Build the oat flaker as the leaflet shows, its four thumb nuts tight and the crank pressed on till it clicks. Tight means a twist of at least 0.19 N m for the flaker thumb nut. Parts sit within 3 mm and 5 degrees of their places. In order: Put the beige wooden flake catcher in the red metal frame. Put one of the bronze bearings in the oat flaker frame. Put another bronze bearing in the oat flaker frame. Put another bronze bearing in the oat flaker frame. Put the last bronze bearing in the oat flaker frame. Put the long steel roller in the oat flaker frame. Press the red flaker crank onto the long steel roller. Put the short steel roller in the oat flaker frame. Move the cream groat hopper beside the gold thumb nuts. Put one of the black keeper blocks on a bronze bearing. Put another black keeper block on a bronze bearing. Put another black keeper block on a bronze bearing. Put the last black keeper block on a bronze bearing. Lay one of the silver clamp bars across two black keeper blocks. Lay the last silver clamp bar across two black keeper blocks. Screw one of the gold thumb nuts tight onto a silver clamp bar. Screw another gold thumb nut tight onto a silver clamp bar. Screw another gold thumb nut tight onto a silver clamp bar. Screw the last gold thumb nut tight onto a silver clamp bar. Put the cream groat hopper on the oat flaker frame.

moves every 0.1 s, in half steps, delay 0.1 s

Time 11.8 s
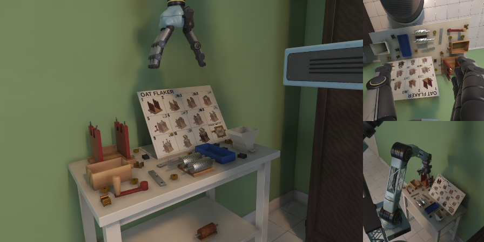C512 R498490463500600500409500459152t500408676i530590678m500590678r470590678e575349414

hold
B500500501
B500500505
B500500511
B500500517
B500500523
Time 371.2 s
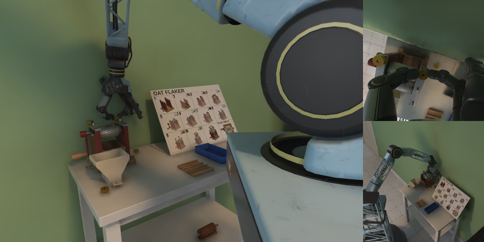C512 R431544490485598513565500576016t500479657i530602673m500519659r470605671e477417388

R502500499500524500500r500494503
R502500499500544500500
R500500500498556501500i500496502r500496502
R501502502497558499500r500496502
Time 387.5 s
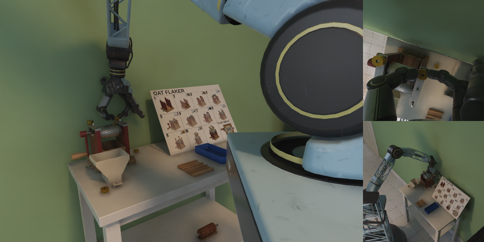C512 R431544490485598514568501573017t500478656i530615664m500518659r470608670e477417387

R502500499500552500500i500492505
R502500499497558499500i500492505r500503498
R502500499495560499500i500492505r500503498
R502500499496560498500i500492505
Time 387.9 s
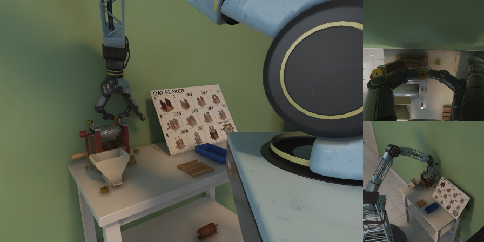C512 R431544490489598519589501545017t500478656i530607670m500518659r470605672e469419381

R500500500499558498500i500492505
R499500498499558498500
R499500498499558498500
R499502498501558497500
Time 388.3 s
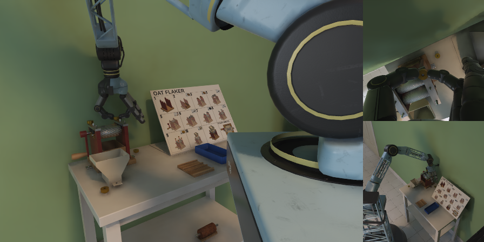C512 R432544490498598520600501502016t500478656i530599675m500518659r470605672e460426376

R499500498502548499500i500501499
R499500498502526499500
hold
Ri500498500m500476485
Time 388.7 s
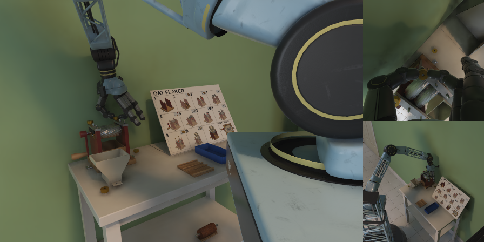C512 R432544490504598520597501474016t500479656i530599675m500518659r470605672e456429373

hold
Rt500508496i500499501m500485492r500502499
R497500499500496500500t500501499i500502500m500497499r500501500
R497500499500492500500t500499500m500499500
R499502498500490500500m500499500
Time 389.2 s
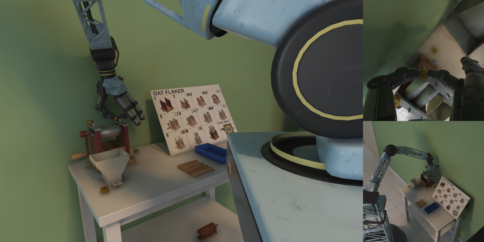C512 R432544490504598520597501476018t500478656i530599675m500520659r470606672e456429374

R499502498500478500500t500499500m500500499
R497500499500452500500t500499500
R497500499500430500500t500496500i500502499m500503500r500502499
R500500500500422500500t500496500m500503500
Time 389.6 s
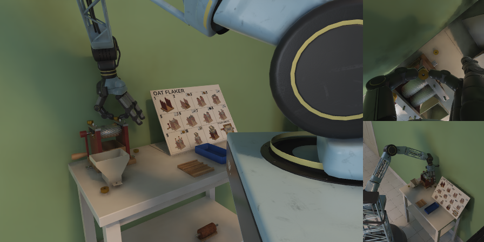C512 R431544490499598520600501502022t500476656i530599675m500522659r470605672e462424377

R500498500500422500500t500496500
R500498500501424502500t500499500i500507495r500506496
R497498499498424501500t500500501i500513492r500510493
R498498501497440499500i500518487
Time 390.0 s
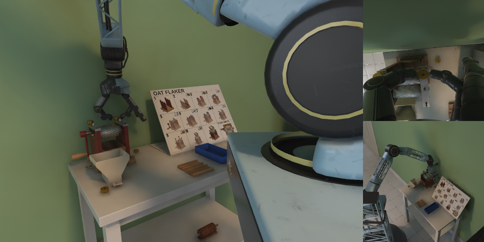C512 R431544489487598516577500563028t500473656i530606671m500524659r470611668e475417385

R501498502500468500500t500501502i500519486m500500501r500514489
R500498500500484500500t500504501m500497501
R500500500500490500500t500505501m500496501r500508493
Rm500495500
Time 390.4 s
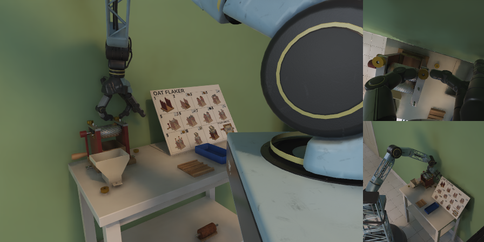C512 R431544490484598513565500576025t500475658i530624658m500523660r470621660e478417388

R502500499498498501500t500499500m500495500
Rm500495500
Rt500503497i500499501m500493496r500501499
Rt500511494i500496504m500484490r500498502
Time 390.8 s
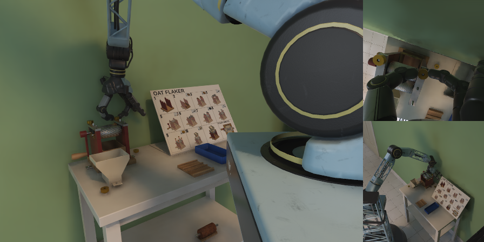C512 R431544490484598513564501577020t500475658i530624657m500519661r470623659e479417388

Rt500517491i500492507m500476484r500494505
R500500500500502500500t500517491i500491507m500476484r500492507
R502498499500506500500t500517492i500492507m500475485r500491507
R502498499500514500500i500492506r500493505
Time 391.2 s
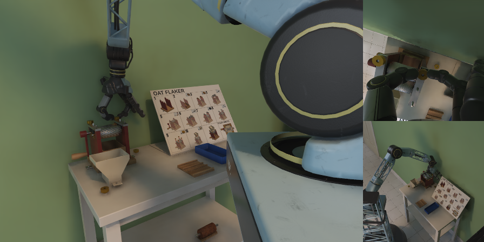C512 R431544490484598513565501576016t500478656i530617664m500517659r470615665e478417388

R502498499500532500500i500492505r500495504
R502500499499550498500i500492505
R502500499497558499500i500493504m500474484r500498502
R502502499495560499500i500492504
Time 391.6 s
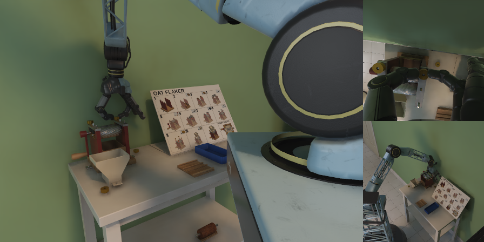C512 R431544490488597518583500556016t500479657i530607670m500519660r470609670e472418382

R503502498495560499500
R502502499496560498500i500493504r500498501
R503502498495560499500i500493503r500496502
R502502496498558497500
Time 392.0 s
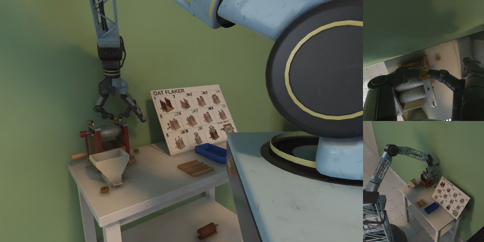C512 R431544490496598520599501514016t500479657i530599674m500518660r470607671e463423377

R502502496498558497500r500496502
R501502497499550498500r500496502
R501502497500528500500r500496502
R500502496502510499500r500496502
